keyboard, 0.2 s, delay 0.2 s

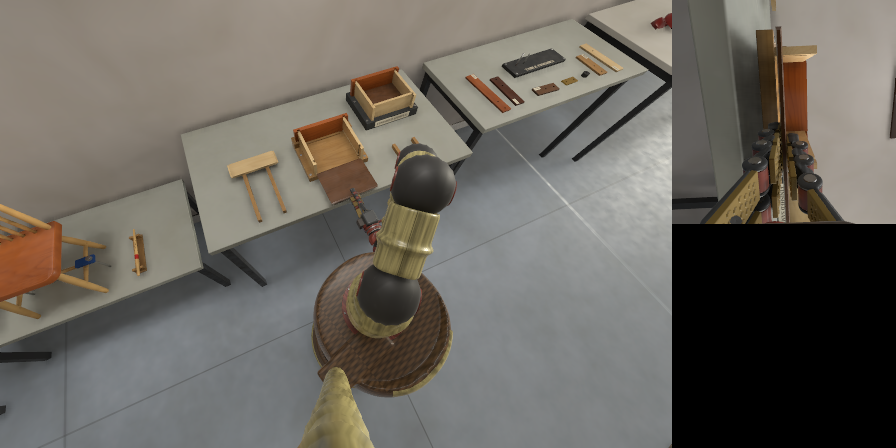R 75 954 609, -40 -1 91, 1 -100 -1, 4. Base. Camera 994, 0 90 43, 100 0 0

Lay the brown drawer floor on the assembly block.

> a1 w2 x4
